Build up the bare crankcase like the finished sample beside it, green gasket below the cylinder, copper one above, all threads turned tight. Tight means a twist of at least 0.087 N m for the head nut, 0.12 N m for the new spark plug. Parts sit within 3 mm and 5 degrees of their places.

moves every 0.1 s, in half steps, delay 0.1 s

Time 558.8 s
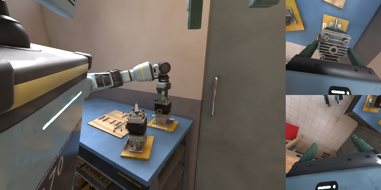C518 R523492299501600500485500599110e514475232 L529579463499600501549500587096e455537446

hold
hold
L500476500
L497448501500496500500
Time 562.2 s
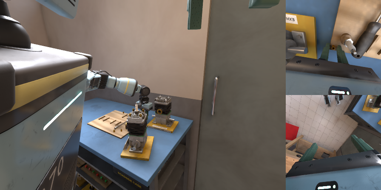C518 R523492299501600500485500599110e514475232 L498619481500600500418500557024e433537450

hold
L500500500500500500476
hold
hold
hold
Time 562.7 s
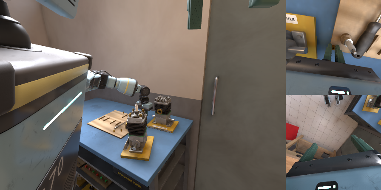C518 R523492299501600500485500599110e514475232 L498619481500600500418500557010e433537450

hold
hold
L500476500
L501450498
L503420499500498500500
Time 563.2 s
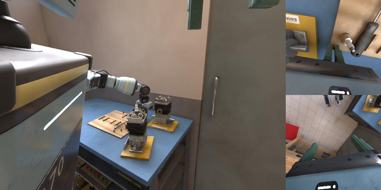C518 R523492299500600500485500599110e514475232 L498614481500600500418500557009e431535450

L504400498500494500500
L510388494500484500500
L518386492500474500500
L532388489500456500500
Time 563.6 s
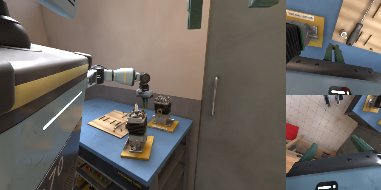C518 R523492299501600500485500599110e514475232 L500590480500600500412500547009e429529451

L545392482500440500500
L558404476500422500500
L564416473500408500500e576508493
L570432471500402500500
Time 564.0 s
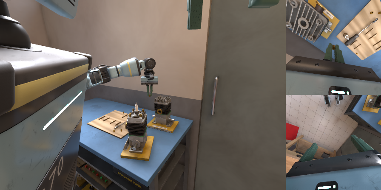C518 R523492299501600500485500599110e514475232 L512569476500600500400500492009e441531450

L573446470502400501500
L571460469502400501500
L568466470503402499500e573490478
L562476473501410498500e560480480
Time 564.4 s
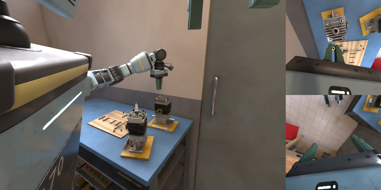C518 R523492299500600500485500599110e514475232 L527559469499600500432500426009e459531446

L555486477501420498500
L546508480500432500500
L536528486500446500500
L520540493500470500500
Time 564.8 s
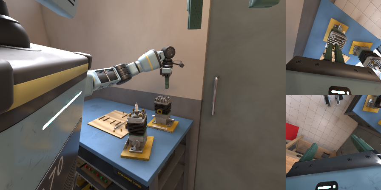C518 R523492299500600500485500599110e514475232 L537560465499600500478499403009e468530442

L507540500501490498500
L500534500
L500522500500500500500
L500510500
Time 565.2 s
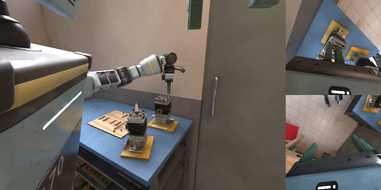C518 R523492299501600500485500599110e514475232 L538567465500600500482500402009e468533442

L500504500
hold
hold
hold
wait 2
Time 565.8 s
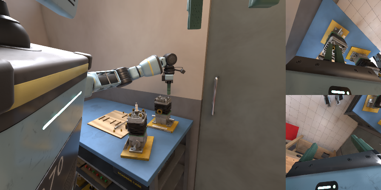C518 R523492299500600500485500599110e514475232 L538567465500600500482500402009e468534442

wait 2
L500502500
L500506500
L502508501
L502508501
L503510499
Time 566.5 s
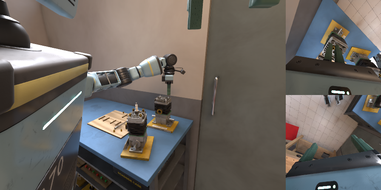C518 R523492299500600500485500599110e514475232 L538569465500600500482500402009e468534442

L503510499
L500508500
L500506500
L500508500
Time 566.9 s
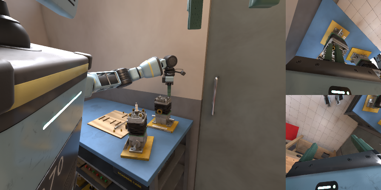C518 R523492299500600500485500599110e514475232 L539571465500600500482500402009e468535442

L500508500
L500506500
hold
hold
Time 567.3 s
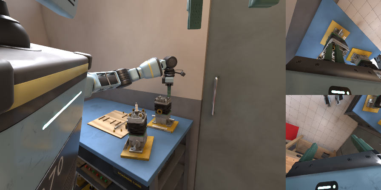C518 R523492299501600500485500599110e514475232 L539571465500600500482500402009e468535442

hold
L500504500500546500500
L500504500500590500500
L500504500500608500500
L500504500498610499500e495492504
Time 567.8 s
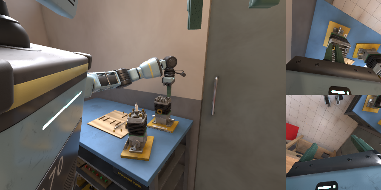C518 R523492299500600500485500599110e514475232 L539572465500600500443500418009e467535442

L500504500497610501500
L500504500499610502500
L500504500500608500500
L502504501500608500500
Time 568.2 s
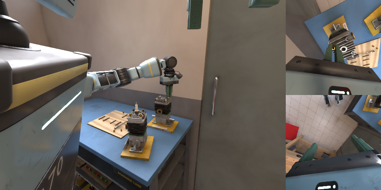C518 R523492299500600500485500599110e514475232 L538572465500600500401500486009e466534442

L502504501499610502500
L502504501499610502500e500494500
L502504501500610500500
L502504501500610500500
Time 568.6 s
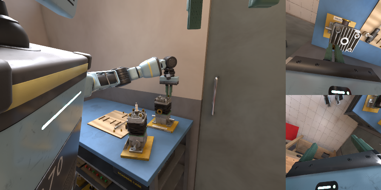C518 R523492299501600500485500599110e514475232 L538572465500600500422500562009e466533443

L502504501499610502500
L502504501497610501500e499492502
L503504499498610499500
L503504499500610500500
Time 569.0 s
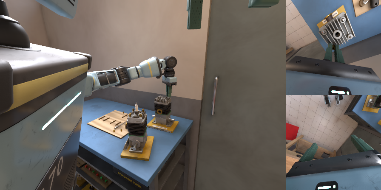C518 R523492299500600500485500599110e514475232 L538572465500600500492500600009e466532443

L503504499500610500500
L503504499500610500500
L503504499499610502500
L503504499497610501500
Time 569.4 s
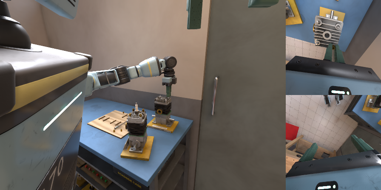C518 R523492299501600500485500599110e514475232 L538572465500600501567500574009e466532443

L503504499498610499500e497492501
L501504498498610499500
L501504498500610500500
L501504498499608502500
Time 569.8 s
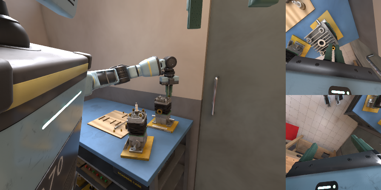C518 R523492299501600500485500599110e514474232 L538572465500600500600500501009e465531443

L501504498499608502500
L501502498499610502500
L501502498499610502500
L501502498498602499500e496494502
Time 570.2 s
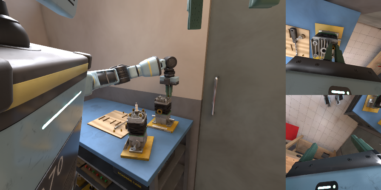C518 R523492299500600500485500599110e514474232 L539572465500600500569500427009e466531443

L499502497498564499500
hold
hold
hold
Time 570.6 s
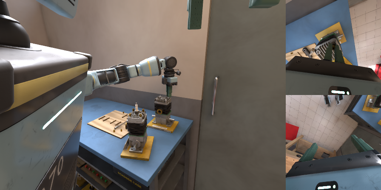C518 R523492299500600500485500599110e514474232 L539572465500600500536500407009e465530443

L500500500500500500500
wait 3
L500500500500500500510
L500500500500500500508
hold
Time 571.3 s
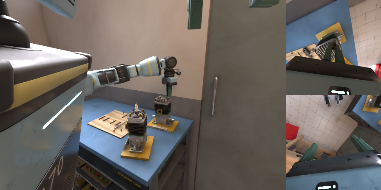C518 R523492299501600500485500599110e514474232 L539572465500600500536500407017e465530443

hold
L500500500500482500500
L500502500500440500500
L499502497500408500500
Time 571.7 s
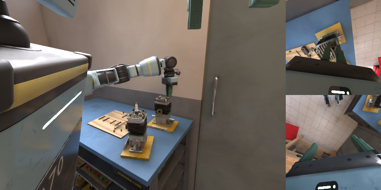C518 R523492299501600500485500599110e514474232 L539572465500600500547500412017e465530443

L498502499500396500500
L500502500500394500500
L500500500500392500500
L500500500502394501500e503498499
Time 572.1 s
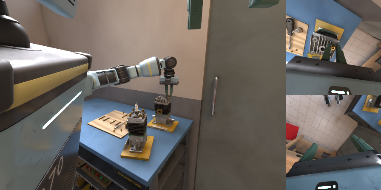C518 R523492299501600500485500599110e514474232 L539572465501600500598499480017e465532443

L500502500502394501500
L500500500500392500500
L500500500500392500500
L500500500500394500500
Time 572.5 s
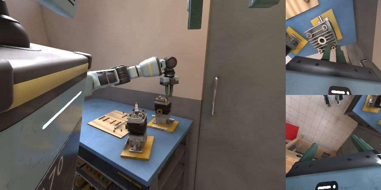C518 R523492299501600500485500599110e514474232 L539572465500600500582500557017e466532443

L500500500500394500500e500498500
L500500500500394500500
L500500500500394500500
L500500500500394500500
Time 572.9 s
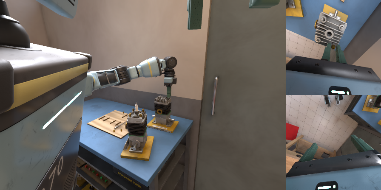C518 R523492299500600500485500599110e514474232 L539572465500600500517500599017e466532443

L500500500502392501500
L500500500502392501500
L500502500501394498500e499502502
L500500500501394498500
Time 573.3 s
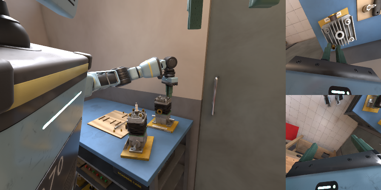C518 R523492299500600500485500599110e514474232 L539572465500600500440500580017e466533442

L500500500500392500500
L500500500500394500500
L500500500500394500500e500500500
L500500500500394500500
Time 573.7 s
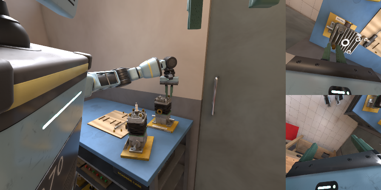C518 R523492299500600500485500599110e514474232 L539572465500600500401500512017e467534442

L500500500502394501500
L501502498502394501500
L500500500501394498500
L500500500501410498500e496500502
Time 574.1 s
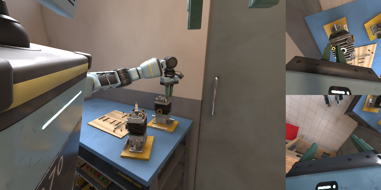C518 R523492299500600500485500599110e514474232 L539572465500600500422500437017e467535442

L499500502500450500500
hold
hold
L501500498500500500483
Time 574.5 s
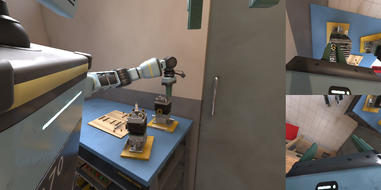C518 R523492299501600500485500599110e514474232 L539572465500600500438500422017e467535442

hold
L500500500
hold
L500500500500518500500
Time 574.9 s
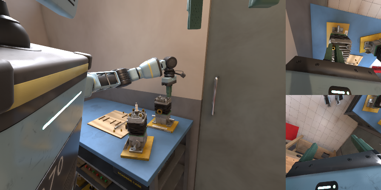C518 R523492299501600500485500599110e514475232 L539572465500600500438500421009e467535442

L500500500500558500500
L500500500500592500500
L500500500500604500500
L500500500500606500500
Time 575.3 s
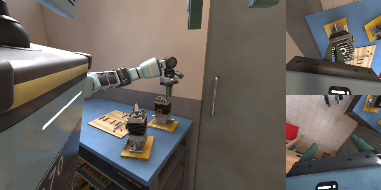C518 R523492299501600500485500599110e514475232 L538572465500600500405500469009e467535442

L502500501499606502500
L502500501499606502500e500490500
L502500501500606500500
L502500501498606499500
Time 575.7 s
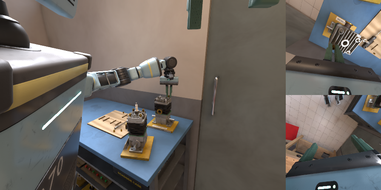C518 R523492299501600500485500599110e514475232 L538572465500600500412500547009e466533442

L502500501498606499500
L502500501500606500500
L502500501500606500500
L502500501500606500500
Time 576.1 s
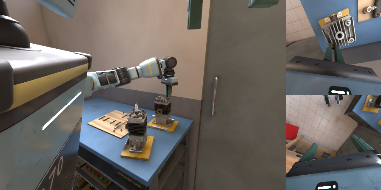C518 R523492299501600500485500599110e514475232 L538572465500600500472500596009e466533443

L503500499500606500500e499490502
L503500499500604500500
L503500499499606502500
L503500499499606502500
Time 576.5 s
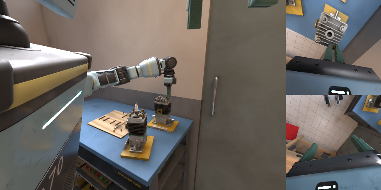C518 R523492299501600500485500599110e514474232 L538572465500600500549500587009e466532443

L503500499498606499500
L503500499498606499500
L503500499498606499500
L501500498498606499500e499492502
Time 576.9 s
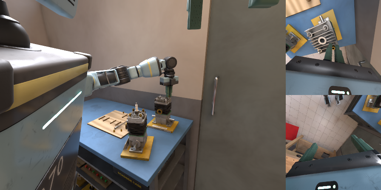C518 R523492299501600500485500599110e514475232 L538572465500600500597500525009e466532443

L501500498498606499500
L501500498500606500500
L501500498499606502500
L501500498499606502500
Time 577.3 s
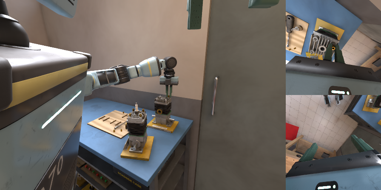C518 R523492299500600500485500599110e514474231 L539572465500600500586500448009e466531443

L501500498500606500500
L501498498500590500500
L500498500500550500500
hold
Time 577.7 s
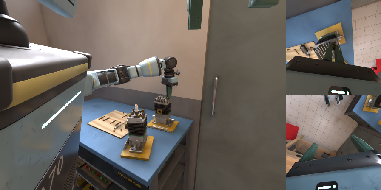C518 R523492299500600500485500599110e514474231 L539572465500600500540500408009e466531443

hold
L500498500500500500510
L500498500500500500508
L500500500500496500500
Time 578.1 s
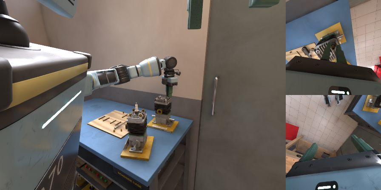C518 R523492299501600500485500599110e514474231 L539572465500600500539500408019e466531443

L500502500500462500500e499494502
L500502500500422500500
L500500500500400500500
L500500500500394500500
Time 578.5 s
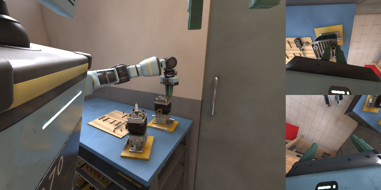C518 R523492299500600500485500599110e514474232 L539572465500600500578500437017e466530443

L500500500500392500500
L500500500500392500500
L500500500500394500500e499498502
L498500499502394501500
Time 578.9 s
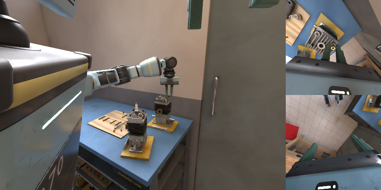C518 R523492299501600500485500599110e514475232 L539572465500600500599500513017e466531443

L498498499502394501500
L500498500500394500500
L502502501501392498500
L500502500500392500500
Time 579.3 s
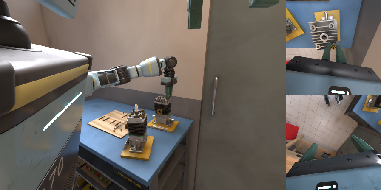C518 R523492299501600500485500599110e514475232 L539572465500600500559500581017e466532443

L500500500500394500500e501498498
L500500500502394501500
L500498500502394501500
L500502500500394500500
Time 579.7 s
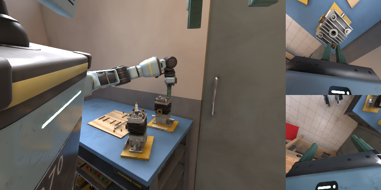C518 R523492299500600500485500599110e514474232 L539572465499600500483500599017e467532442

L500500500501392498500
L500500500500394500500
L500500500500394500500e500500500
L501500498500394500500
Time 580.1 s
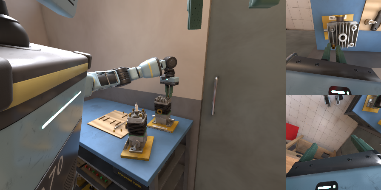C518 R523492299501600500485500599110e514474231 L539572465500600500417500556017e467533442

L500500500503394499500
L500500500503394499500
L500500500500392500500
L500500500500392500500e500500500
